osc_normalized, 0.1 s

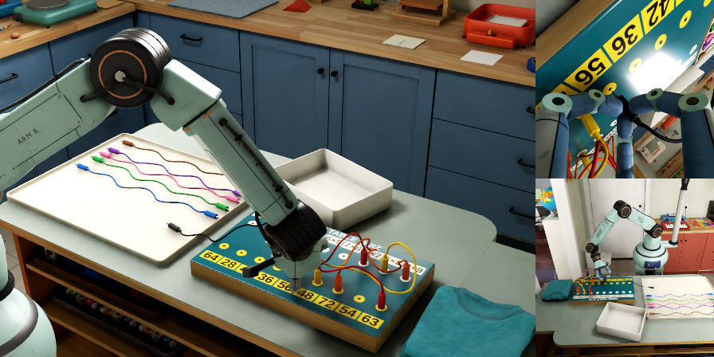R 375 -392 870, 58 36 -73, 65 35 68, 10, tips 0 -11 129, 12 7 131, -12 7 130. Base. Camera -552 -984 1669, 71 50 -49, 57 -82 -2

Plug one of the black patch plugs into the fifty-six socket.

[0.001, 0.002, -0.009, 0.000, 0.000, 0.000, 1.00, 0.000, 0.000, 0.000, 0.000, 0.000, 0.000, 0.000, 0.000, 0.000, 0.000, 0.000, 0.000]
